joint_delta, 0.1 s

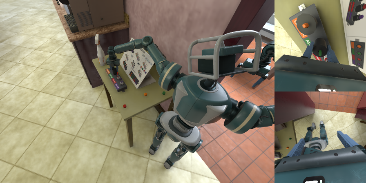R joints 133 43 -85 118 -45 103 -98, 280 -139 360, -1 0 -100, 0 -100 0, 110. L joints 115 59 91 74 71 72 85, 9 739 86, 0 0 -100, 56 -83 0, 42. Torso joints 494. Base. Camera -536 -18 907, 47 41 -78, 66 -75 1

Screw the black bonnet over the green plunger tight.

R501499501501501500502500 L530505492498480487227496 B500500500
